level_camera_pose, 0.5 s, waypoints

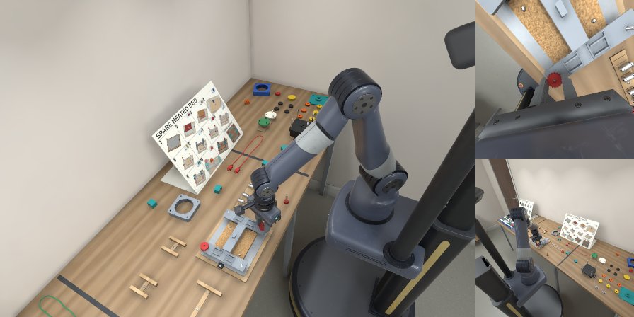R 35 874 566, -1 100 0, -65 -1 76, 28. Base. Camera 1753, -4 70 72, 100 6 0
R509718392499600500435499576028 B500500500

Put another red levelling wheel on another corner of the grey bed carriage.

R509718392499600500436500576043
